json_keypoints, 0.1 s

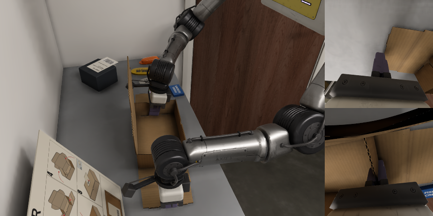R 508 -98 18, 19 -4 -98, -21 -98 0, 3. L 594 296 39, 0 1 -100, -23 -97 -1, 0. Base. Camera 743 689 686, -25 -74 -62, -94 33 -1
{"right": {"points": [485.3, -93.0, 136.0, 510.6, -86.8, 18.3, 505.7, -109.2, 18.3]}, "left": {"points": [594.2, 294.6, 159.5, 591.6, 286.4, 39.4, 596.1, 305.9, 39.6]}, "base": [0.0, 0.0, 0.000]}

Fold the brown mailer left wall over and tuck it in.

{"right": {"points": [481.2, -93.5, 125.4, 507.6, -86.7, 7.8, 502.3, -111.4, 7.9]}, "left": {"points": [593.0, 294.7, 138.5, 590.2, 286.6, 18.4, 594.8, 306.0, 18.6]}}
